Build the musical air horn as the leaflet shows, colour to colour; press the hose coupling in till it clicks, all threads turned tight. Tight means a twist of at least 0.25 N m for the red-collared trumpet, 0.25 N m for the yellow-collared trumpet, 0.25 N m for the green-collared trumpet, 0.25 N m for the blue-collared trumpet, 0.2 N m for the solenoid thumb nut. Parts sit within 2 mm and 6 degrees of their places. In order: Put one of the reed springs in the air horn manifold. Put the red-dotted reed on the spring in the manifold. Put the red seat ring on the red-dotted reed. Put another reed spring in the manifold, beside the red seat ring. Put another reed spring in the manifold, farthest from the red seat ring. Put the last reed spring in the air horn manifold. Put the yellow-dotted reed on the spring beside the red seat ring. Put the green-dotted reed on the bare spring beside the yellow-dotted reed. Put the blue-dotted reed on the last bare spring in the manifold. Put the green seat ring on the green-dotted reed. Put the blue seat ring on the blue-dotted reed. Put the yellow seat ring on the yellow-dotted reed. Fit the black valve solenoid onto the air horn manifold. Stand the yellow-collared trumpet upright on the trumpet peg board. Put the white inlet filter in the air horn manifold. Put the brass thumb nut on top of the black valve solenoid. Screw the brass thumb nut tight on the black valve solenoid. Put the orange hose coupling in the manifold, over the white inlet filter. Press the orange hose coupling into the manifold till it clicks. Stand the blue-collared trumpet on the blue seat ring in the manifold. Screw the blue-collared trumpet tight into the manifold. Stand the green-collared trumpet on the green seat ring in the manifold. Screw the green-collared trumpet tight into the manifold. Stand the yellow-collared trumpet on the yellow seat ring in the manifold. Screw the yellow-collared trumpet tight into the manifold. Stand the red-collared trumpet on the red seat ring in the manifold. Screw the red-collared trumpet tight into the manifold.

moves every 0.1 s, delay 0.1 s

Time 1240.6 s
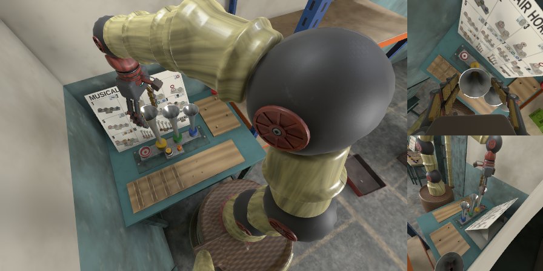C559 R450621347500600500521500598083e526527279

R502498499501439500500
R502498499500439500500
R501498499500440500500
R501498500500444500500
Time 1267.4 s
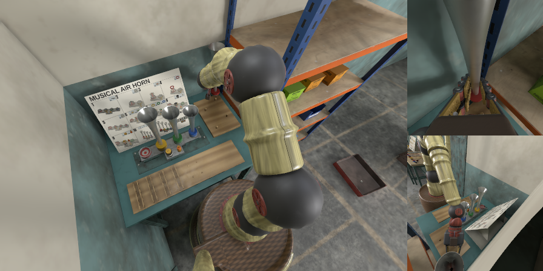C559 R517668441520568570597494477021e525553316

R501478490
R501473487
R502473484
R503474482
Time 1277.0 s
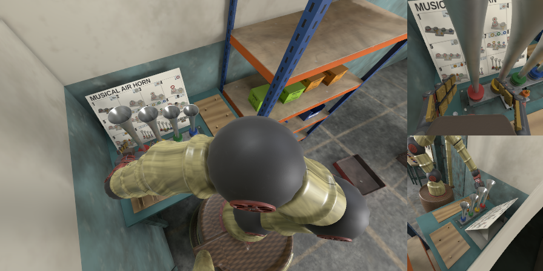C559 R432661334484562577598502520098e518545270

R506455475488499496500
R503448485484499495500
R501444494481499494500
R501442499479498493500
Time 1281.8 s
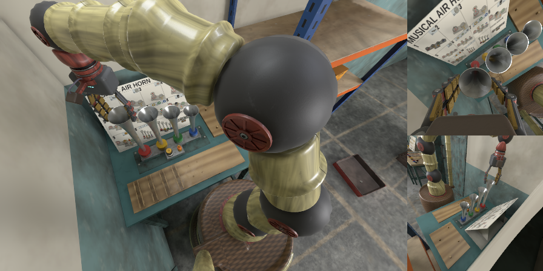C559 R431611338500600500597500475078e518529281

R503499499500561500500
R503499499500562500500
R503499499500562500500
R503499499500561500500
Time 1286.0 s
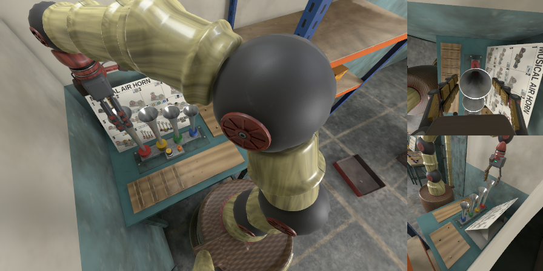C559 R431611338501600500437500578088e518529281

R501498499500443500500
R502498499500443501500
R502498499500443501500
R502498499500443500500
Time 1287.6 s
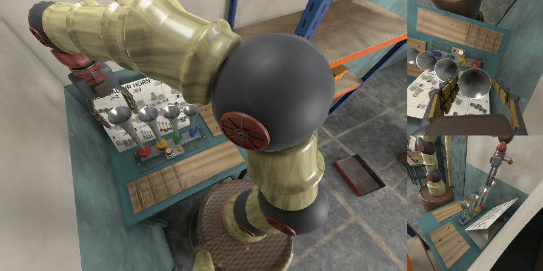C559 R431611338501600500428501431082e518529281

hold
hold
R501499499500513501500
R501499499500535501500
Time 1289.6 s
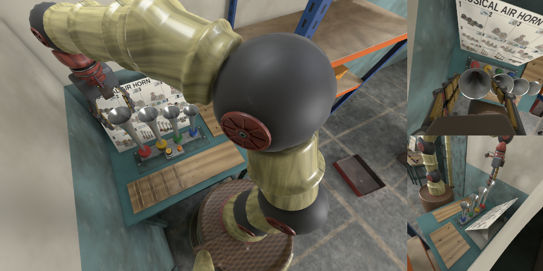C559 R431612338500600500577500563076e518529281

R501499499500557501500
R501499499500557500500
R501499499499557500500
R501498499500557501500
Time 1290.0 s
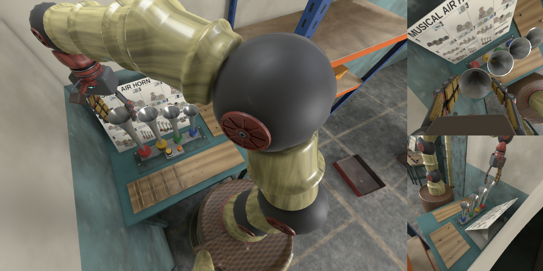C559 R431612338500600500599500486076e518529281

R501498499500557501500
R501498499500557501500
R501498499500557500500
R501498499500557500500
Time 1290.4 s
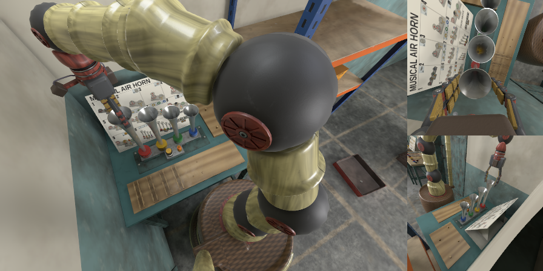C559 R431612338500600500556500417076e518529281

R501498499500557501500
R501498499500557501500
R501498499500544501500
R501498499500522500500
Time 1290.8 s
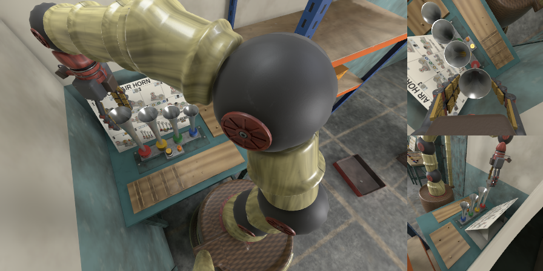C559 R431612338500600500479501402076e518529281

R501498499500506500500
hold
hold
R501498499500499500511
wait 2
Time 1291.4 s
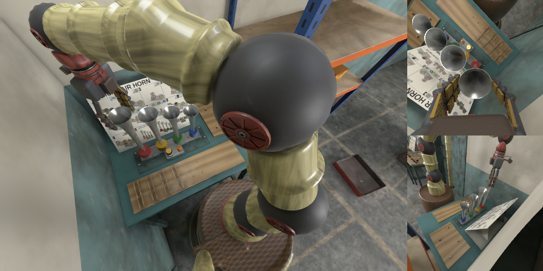C559 R431612338501600500468501405076e517529281

R502498499500500501500
hold
hold
R501499500500487500500
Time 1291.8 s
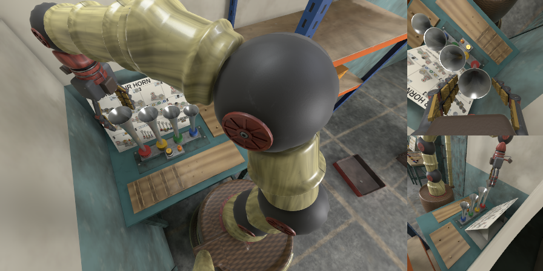C559 R431612338500600500468500405087e518529281

R501499500500465500500
R501498499500449500500
R502498499500444500500
R502498499501443500500
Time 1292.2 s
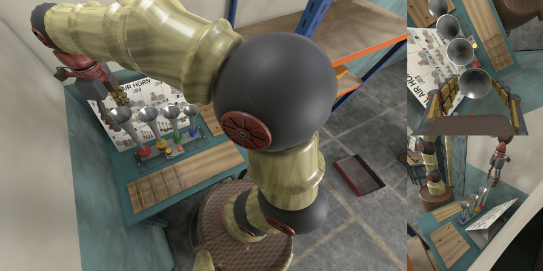C559 R431612338500600500510500400087e518529281

R502498499501443500500
R501498499500443500500
R501498500500443500500
R501499500500443500500
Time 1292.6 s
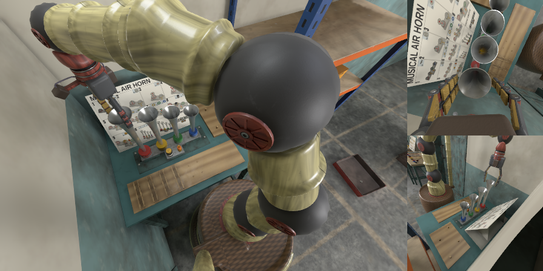C559 R431612338500600500580500440087e518529281

R502498500500444500500
R502498499500444500500
R502498499501443500500
R502499499501443500500
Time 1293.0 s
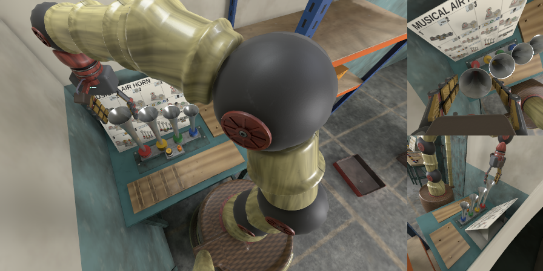C559 R431612338500600500598500518088e518529281

R501499500500443500500
R501498500500443500500
R501498500500443500500
R502498499501443500500
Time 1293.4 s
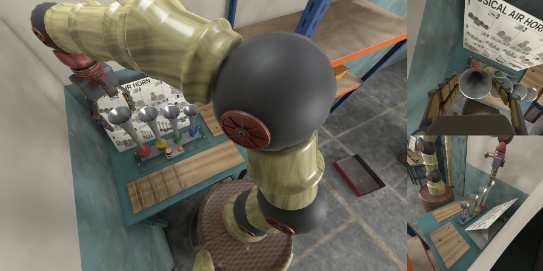C559 R431612338500600500553500585087e518529281

R502499499501444500500
R502499499500444500500
R501498499500443500500
R501498500500443500500
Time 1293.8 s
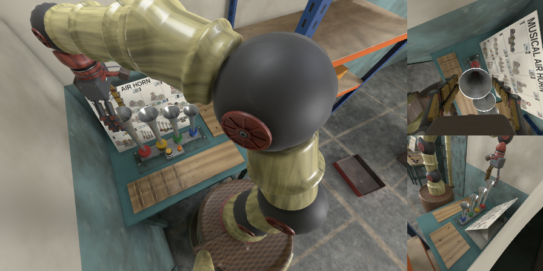C559 R431612338500600500474500597088e518529281

R502498499500443500500
R502498499500443500500
R502498499501443500500
R501499500501443501500
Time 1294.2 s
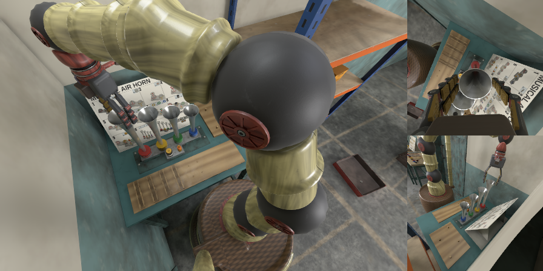C559 R431612338501600499411501546087e518529281

R501499499500444500500
R501498499500444500500
R501498499500443500500
R502498500500455500500
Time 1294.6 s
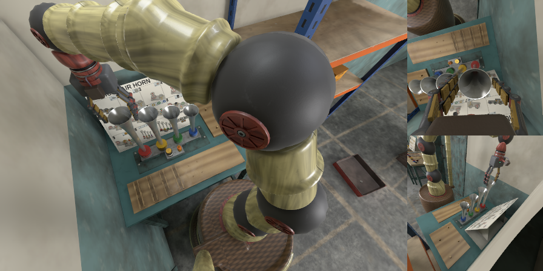C559 R431612338501600500406501466087e518529281

R502498500500477500500
hold
hold
hold
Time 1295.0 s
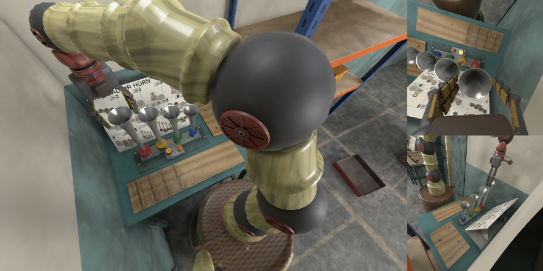C559 R431612338501600500428500431088e518529281

R502499499500501501487
hold
R502498499500500500500
hold
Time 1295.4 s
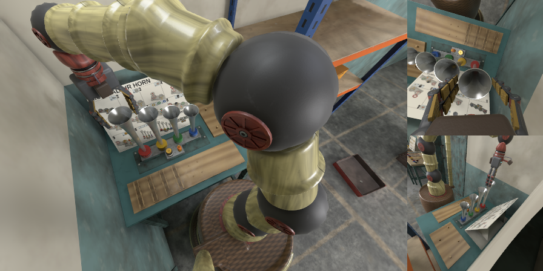C559 R431612338500600500427500431087e518529281

hold
hold
R501499499500512500500
R501499499500534500500
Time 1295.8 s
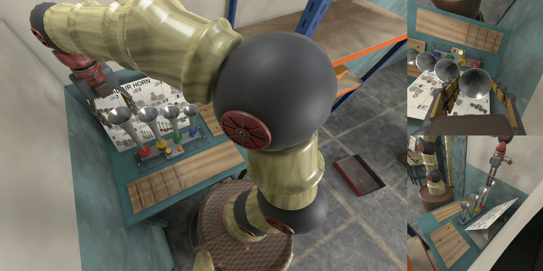C559 R431612338500600500427500431077e518529281

R501499499500551500500
R501499499500557500500
R501499499500557500500
R501499500500557500500
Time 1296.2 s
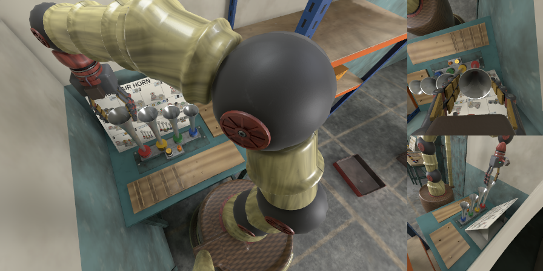C559 R431612338500600500401500487077e518529281

R501499500500557500500
R502499499500557500500
R502499499500557500500
R502499499500557500500
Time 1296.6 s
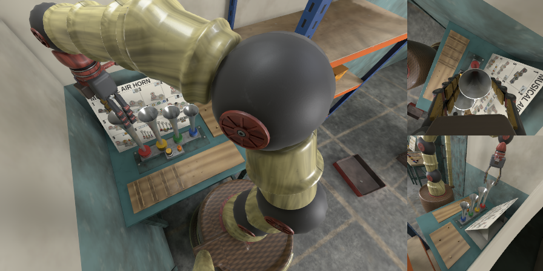C559 R431612338500600500423500564077e517529281

R502499499500557501500
R502499499500557501500
R502499499499557500500
R502499499499557500500
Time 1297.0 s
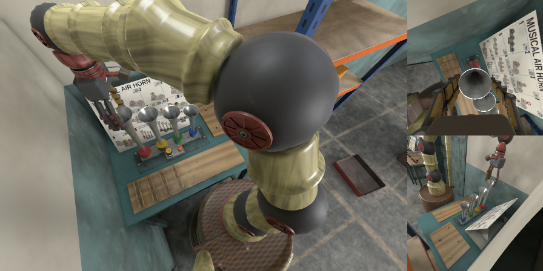C559 R431612338500600500495500600077e518529281

R502498499500557500500
R502498499500557500500
R501498499500557500500
R501498499500557501500
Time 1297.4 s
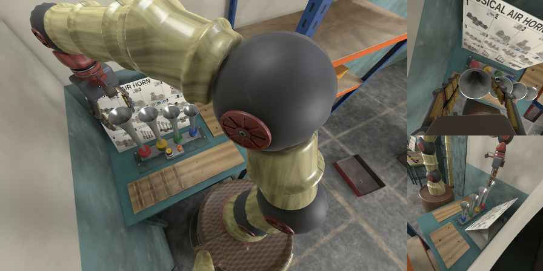C559 R431612338500600500570500571076e518529281

R501498499500557501500
R501498499500557501500
R501498499499557500500
R501498498499557501500
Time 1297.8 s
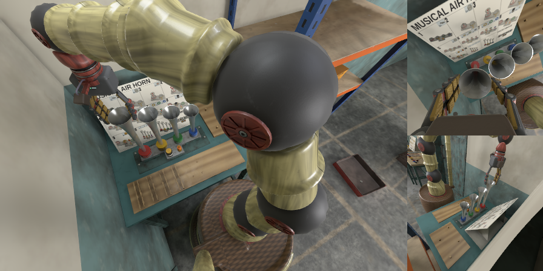C559 R431612338500600500600500496076e518529281

R501498499500557501500
R501498499500557500500
R501498499500557500500
R501498499500557500500
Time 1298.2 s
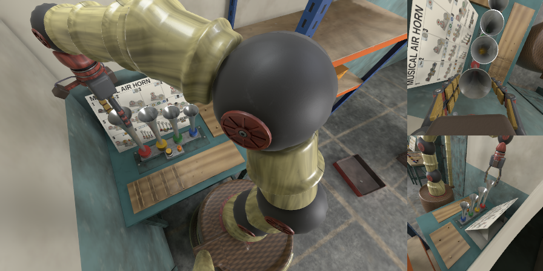C559 R431612338500600500565500424076e518529281

R501498499500557501500
R501498499500557501500
R501498499500544500500
R501498499500522500500
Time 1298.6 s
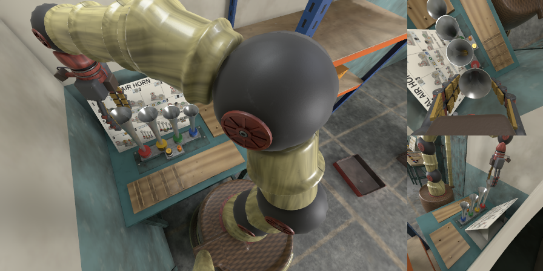C559 R431612338500600500487500401076e518529281

R501498499500506500500
hold
hold
R501498499500500500511
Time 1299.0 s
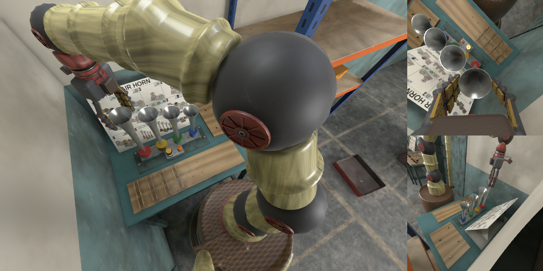C559 R431612338500600500468500405076e517529281

hold
hold
hold
hold
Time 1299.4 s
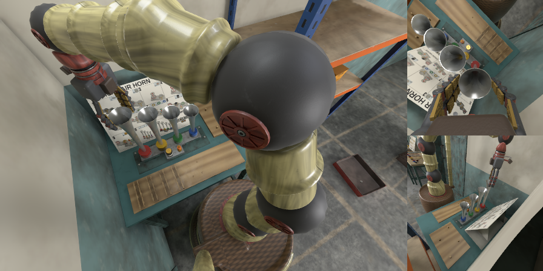C559 R431612338501600500467500406078e517529281

hold
hold
hold
R502499499500487501500
R502499499500465501500
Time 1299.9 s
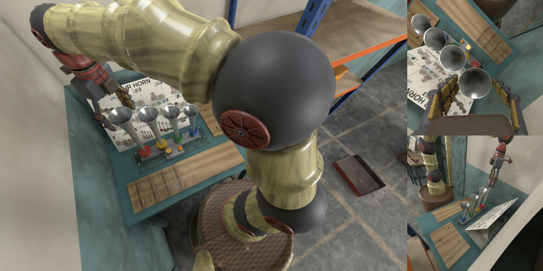C559 R431612338501600500468500405087e518529281

R502498499500449500500
R501498500501444500500
R501498500501443500500
R502498499500443500500
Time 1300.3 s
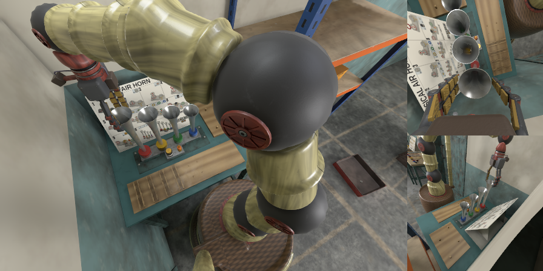C559 R431612338500600500530500404087e518529281

R502498499500443500500
R502499499500443500500
R502499499500443500500
R501498500500443500500
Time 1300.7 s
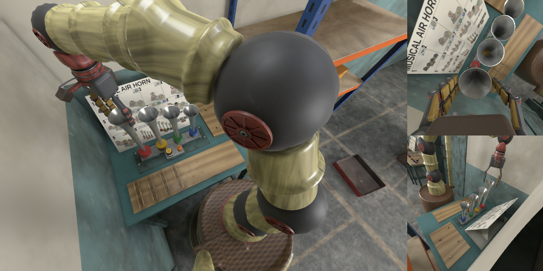C559 R431612338500600500591500457087e518528281

R501498500501443500500
R502498500501444500500
R502498499500444500500
R502498499500443500500
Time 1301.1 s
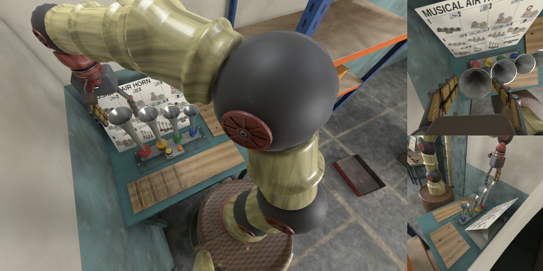C559 R431612338500600500593500538087e518528281

R501499500500443500500
R501499500501443500500
R501498499501443500500
R502498499500443500500
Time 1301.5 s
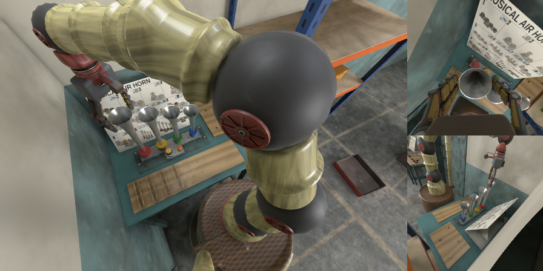C559 R431612338500600500535500594087e518529281

R502498499500443500500
R501499500500444500500
R501498499500444500500
R501498499500443500500
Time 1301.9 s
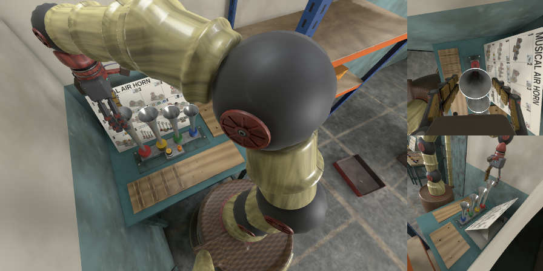C559 R431612338500600500455501589087e518529281

R502498499501443501500
R502498499501443501500
R502498499500443500500
R501498500500443500500
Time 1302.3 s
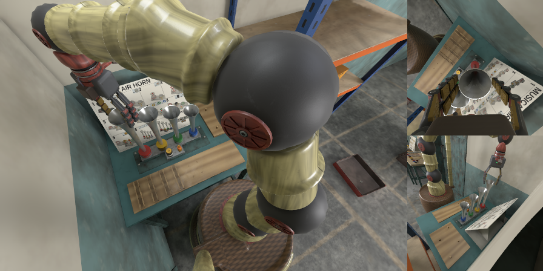C559 R431612338500600500404500527087e518528281

R501499500500444500500
R502498499501444500500
R502498499501455500500
R502498499500477500500
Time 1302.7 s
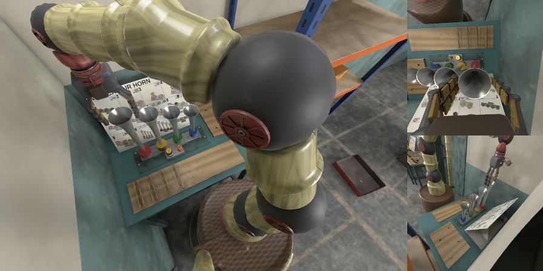C559 R431612338500600500415500448087e518529281

hold
hold
hold
R501498499500500500485
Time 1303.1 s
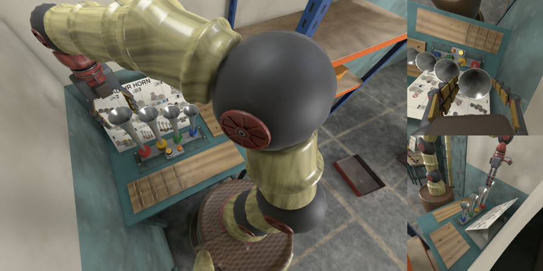C559 R431612338501600500427500431087e518529281

Re498505501
hold
hold
hold
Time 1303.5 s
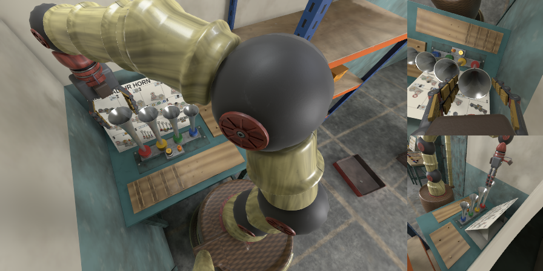C559 R431612338501600500427501431085e517529281

hold
hold
hold
R501499499500513501500
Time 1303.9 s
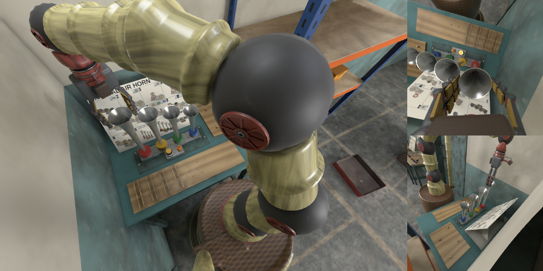C559 R431612338501600500427501431077e517529281

R501499499500536501500
R501499499500553500500
R501499499499558500500
R501499499499559501500
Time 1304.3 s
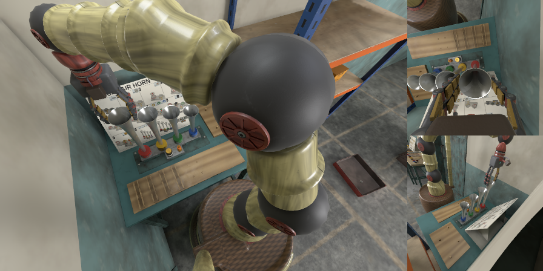C559 R431612338501600500402501479077e517529281

R501499499500559501500
R501499499500559501500
R501499499500559501500
R501499499500559501500
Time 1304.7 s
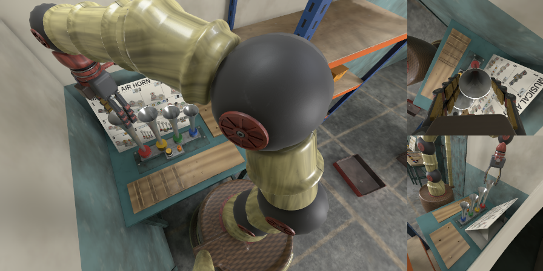C559 R431612338501600500420501560077e517529281

R501499499500559501500
R501499499500559501500
R501499499500559501500
R501499499500559501500
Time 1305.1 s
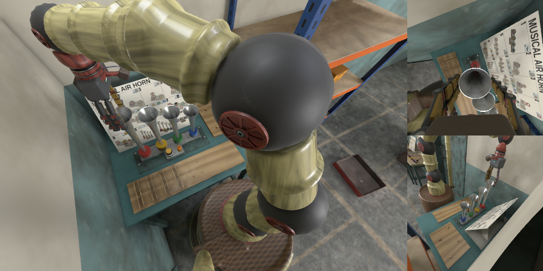C559 R431612338501600500493500600077e517529281

R501499499500559501500
R501499499500559500500
R501499499500559500500
R501499499500559500500
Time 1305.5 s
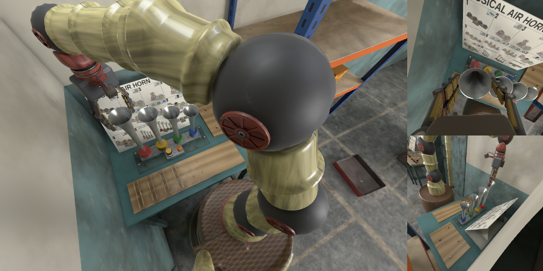C559 R431612338500600500571500571076e517529281

R501499499500559501500
R501499499500559501500
R501499499500559501500
R501499499500559501500
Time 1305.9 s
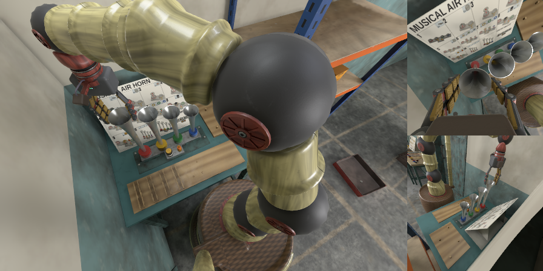C559 R431612338500600500600500493076e518529281

R501499499500559501500
R501499499500559501500
R501499499500559501500
R501499499500550501500
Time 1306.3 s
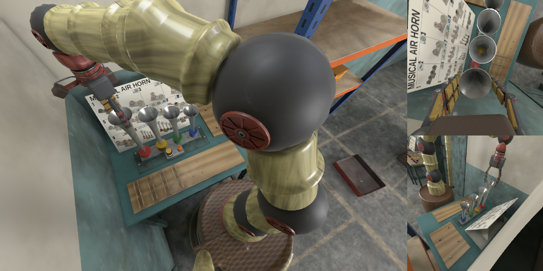C559 R431612338501600500560500420076e517529281

R501499499500533501500
R501499499500519501500
R502499499500512500500
R502499499500509500500
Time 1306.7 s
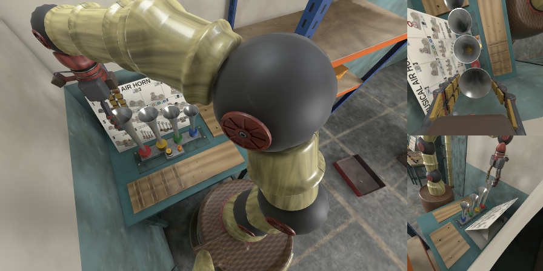C559 R431612338500600500523500403076e518529281

hold
hold
R502499499500502500526
hold
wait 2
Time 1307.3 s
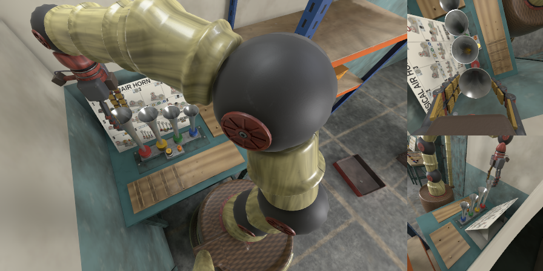C559 R431612338500600500516500401076e518529281

hold
hold
hold
hold
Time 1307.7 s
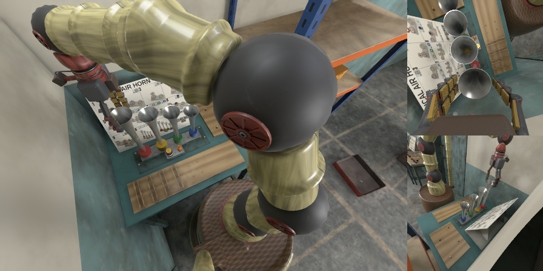C559 R431612338500600500515500401095e518529281

hold
hold
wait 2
R502486499
R503474498
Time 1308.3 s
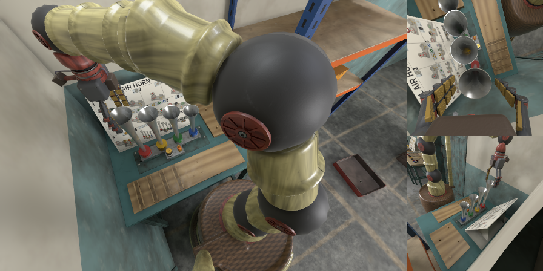C559 R431612338500600500515500401102e518529281

R508460495
R517457489
R530466480
R542483472
